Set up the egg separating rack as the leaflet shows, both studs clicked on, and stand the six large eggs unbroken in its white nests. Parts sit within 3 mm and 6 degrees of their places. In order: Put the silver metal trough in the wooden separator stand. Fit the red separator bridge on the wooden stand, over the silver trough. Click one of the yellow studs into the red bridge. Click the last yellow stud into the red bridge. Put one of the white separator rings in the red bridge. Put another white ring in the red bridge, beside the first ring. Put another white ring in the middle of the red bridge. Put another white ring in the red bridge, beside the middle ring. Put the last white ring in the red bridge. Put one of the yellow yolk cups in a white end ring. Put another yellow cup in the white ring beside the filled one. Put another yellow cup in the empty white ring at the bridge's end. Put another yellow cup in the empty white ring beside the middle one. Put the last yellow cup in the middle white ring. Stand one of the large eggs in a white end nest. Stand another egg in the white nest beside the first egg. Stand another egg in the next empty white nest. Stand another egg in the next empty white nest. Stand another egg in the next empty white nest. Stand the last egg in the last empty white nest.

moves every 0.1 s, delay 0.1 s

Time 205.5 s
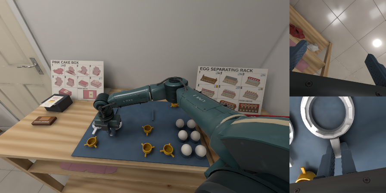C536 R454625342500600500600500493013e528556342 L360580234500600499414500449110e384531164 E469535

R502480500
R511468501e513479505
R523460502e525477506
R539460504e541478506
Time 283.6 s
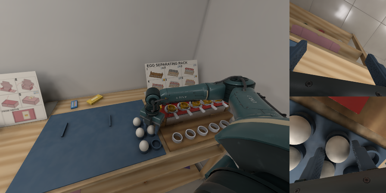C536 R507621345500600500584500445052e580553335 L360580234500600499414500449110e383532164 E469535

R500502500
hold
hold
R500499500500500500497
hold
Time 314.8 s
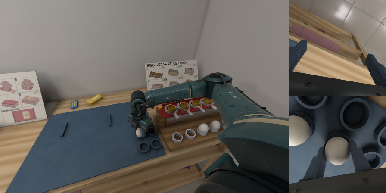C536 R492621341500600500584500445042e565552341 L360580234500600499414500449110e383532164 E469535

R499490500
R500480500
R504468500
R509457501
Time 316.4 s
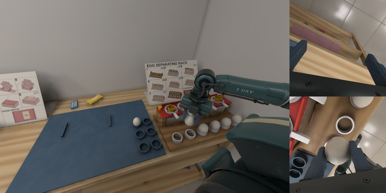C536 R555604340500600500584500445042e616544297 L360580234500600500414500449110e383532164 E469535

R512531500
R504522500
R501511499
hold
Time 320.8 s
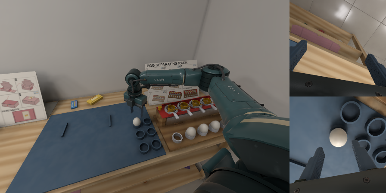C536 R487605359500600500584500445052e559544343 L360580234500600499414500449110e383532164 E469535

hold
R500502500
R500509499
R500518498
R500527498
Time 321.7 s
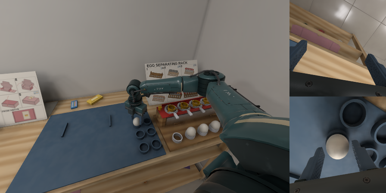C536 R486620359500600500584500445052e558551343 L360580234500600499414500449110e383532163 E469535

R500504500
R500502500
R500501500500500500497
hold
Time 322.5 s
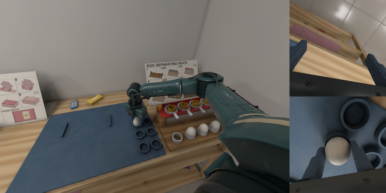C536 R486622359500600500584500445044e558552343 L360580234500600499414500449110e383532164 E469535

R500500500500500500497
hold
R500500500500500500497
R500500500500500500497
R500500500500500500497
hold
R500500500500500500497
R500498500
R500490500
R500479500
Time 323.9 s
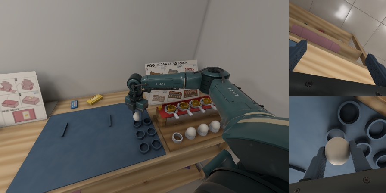C536 R490605357500600500584500445042e565544341 L360580234500600499414500449110e384532164 E469535

R546470480
R552483477
R556493474
R557501474
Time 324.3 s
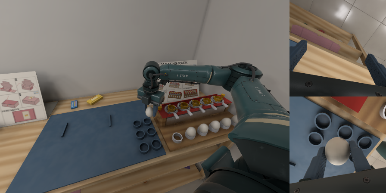C536 R510594348499600501584501445042e587542331 L360580234500600499414500449110e383532164 E469535

R555511475
R551520476
R540531481
R527537488
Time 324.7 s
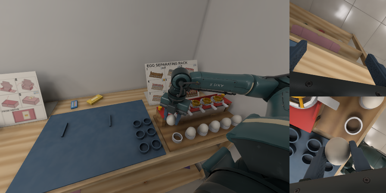C536 R535602336500600501584501445042e606544313 L360580234500600500414500449110e383532164 E469535

R514532494
R505522497
R501511499
R500503500
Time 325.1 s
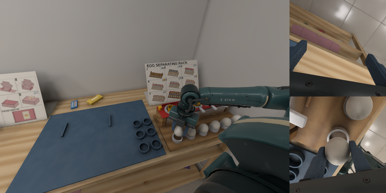C536 R539612335500600500584500445042e609545310 L360580234500600499414500449110e383532164 E469535

hold
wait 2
R500501500
R500506500
R501511500
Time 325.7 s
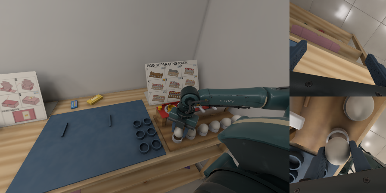C536 R539614335500600500584500445042e608545310 L360580234500600499414500449110e383532164 E469535

R501511500
R500509500
R500508500
R500507501
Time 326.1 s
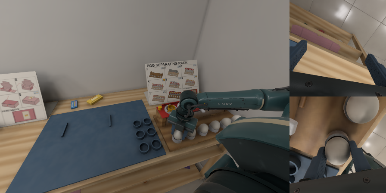C536 R539619335500600500584500445042e608546311 L360580234500600499414500449110e383532164 E469535

R500504500
hold
hold
R500500500500500500510
hold
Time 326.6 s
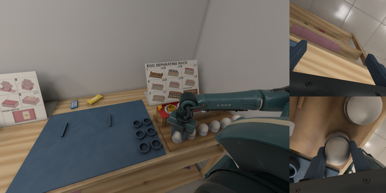C536 R539619335500600500584500445042e608546311 L360580234500600499414500449110e383532164 E469535

hold
hold
R500497500
R500491500
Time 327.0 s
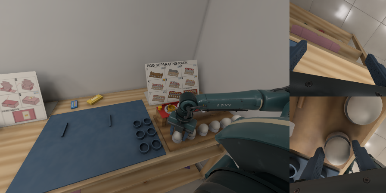C536 R539619335500600500584500445052e608546311 L360580234500600499414500449110e383532164 E469535

R500483500
R500475500
R500466501500500500540
R501456501500500500540
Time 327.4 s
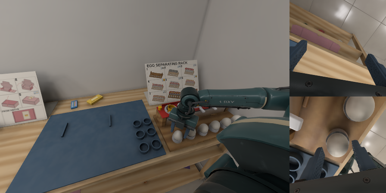C536 R539608335500600500584500445054e609545309 L360580234500600499414500449110e383532164 E469535

R503449502500500500540
R506448505500500500537
R510453508
R514462512
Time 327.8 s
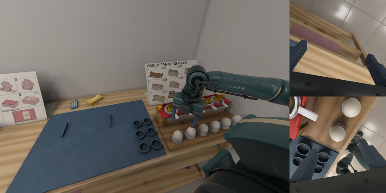C536 R542586337500600501584501445090e610543308 L360580234500600499414500449110e383532164 E469535

R516475513
R515489512
R510497508
R504500504
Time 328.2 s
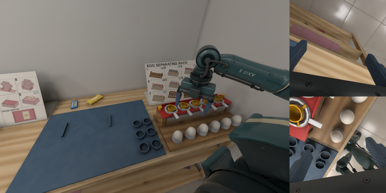C536 R547579341500600500584501445100e611543306 L360580234500600499414500449110e383532164 E469535

hold
hold
hold
hold
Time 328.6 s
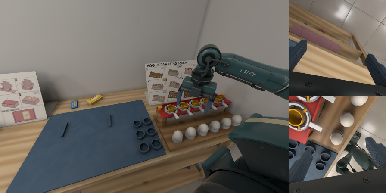C536 R548579342500600501584500445100e611543306 L360580234500600499414500449110e383532164 E469535

hold
hold
hold
hold
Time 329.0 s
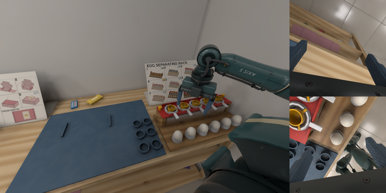C536 R548579342500600501584500445100e611543306 L360580234500600499414500449110e383532164 E469535

hold
hold
hold
hold
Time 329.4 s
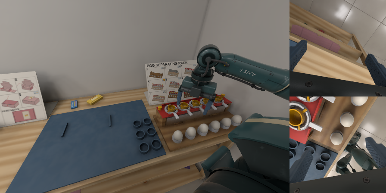C536 R548579342500600501584500445100e611543306 L360580234500600499414500449110e383532164 E469535

done
